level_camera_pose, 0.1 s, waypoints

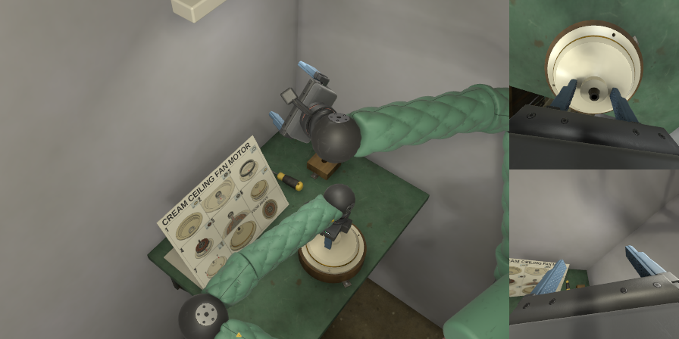R 39 775 782, -36 31 88, 52 -72 46, 110. L 181 1427 804, 0 100 0, 53 0 85, 62. Camera 2392, -4 80 60, 100 4 0
R510694445464531588552428546110 L545857451500600500553500585062

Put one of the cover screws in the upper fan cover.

L545856451
